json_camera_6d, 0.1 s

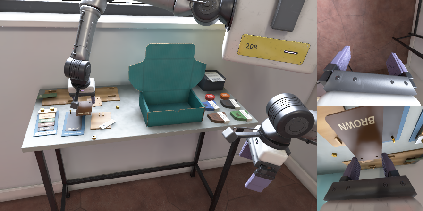R -306 -27 963, -11 59 80, -98 5 -18, 56. L 233 159 585, -24 80 55, 16 -53 84, 94. Base. Camera 1395, 8 -83 -54
{"right": {"position": [-0.306, -0.027, 0.963], "rotation": [0.146, 0.809, -0.569, -0.983, 0.053, -0.176], "gripper": 0.056}, "left": {"position": [0.233, 0.159, 0.585], "rotation": [-0.958, -0.285, 0.003, 0.159, -0.526, 0.836], "gripper": 0.094}, "base": [0.000, 0.000, 0.000]}

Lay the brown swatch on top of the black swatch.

{"right": {"position": [-0.326, -0.008, 0.950], "rotation": [0.164, 0.818, -0.551, -0.975, 0.049, -0.217], "gripper": 0.045}, "left": {"position": [0.233, 0.159, 0.585], "rotation": [-0.958, -0.286, 0.002, 0.159, -0.526, 0.835], "gripper": 0.094}, "base": [0.000, 0.000, 0.000]}
